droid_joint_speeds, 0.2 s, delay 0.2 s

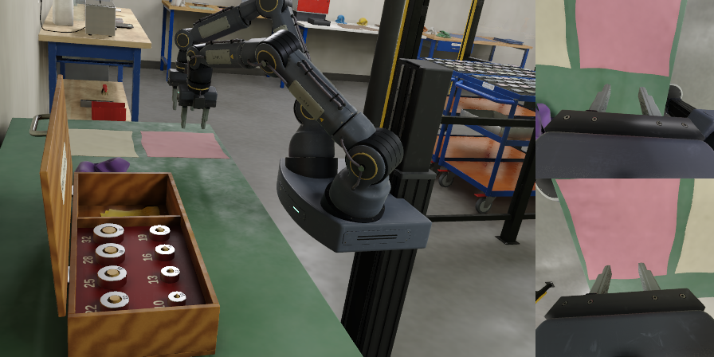R joints 23 21 -18 86 -10 62 -125, 395 -514 123, 0 1 -100, 100 -1 0, 49. L joints -50 70 12 52 -17 65 -28, 397 -316 123, 0 -24 -97, -100 1 0, 50. Torso joints 515. Base. Camera 723 1292 616, -32 -87 -37, -95 30 12

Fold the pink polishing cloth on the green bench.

[0.24, 0.20, 0.02, -0.29, 0.11, 0.05, -0.24, 0.56, -0.12, 0.35, 0.00, -0.55, 0.01, 0.18, -0.01, 0.54, 0.000, 0.000, 0.000, 0.00]
